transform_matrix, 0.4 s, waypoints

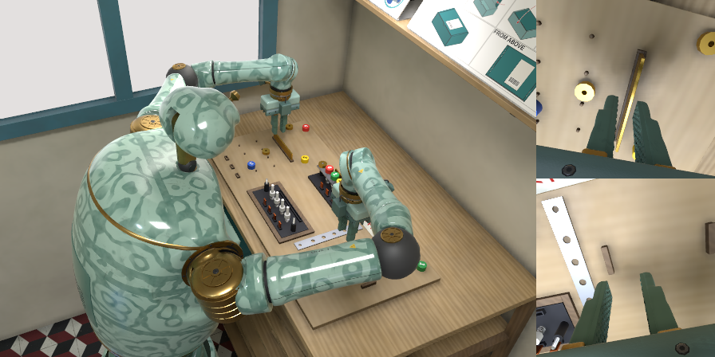R 500 -70 97, 0 0 -100, 1 -100 0, 30. L 539 405 82, -2 -2 -100, 100 1 -2, 17. Base. Camera -89 -834 1080, 33 68 -65, 91 -41 2
right matrix: 1.000 0.007 -0.004 0.500 0.007 -1.000 0.000 -0.070 -0.004 0.000 -1.000 0.097; gripper: 0.030
left matrix: -0.006 1.000 -0.017 0.539 1.000 0.005 -0.018 0.405 -0.017 -0.017 -1.000 0.082; gripper: 0.017
base: 0.000 0.000 0.000

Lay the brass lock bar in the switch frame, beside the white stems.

right matrix: 1.000 0.007 -0.004 0.499 0.007 -1.000 -0.001 -0.070 -0.004 0.001 -1.000 0.097
left matrix: -0.006 1.000 -0.011 0.546 1.000 0.005 -0.011 0.420 -0.011 -0.011 -1.000 0.071
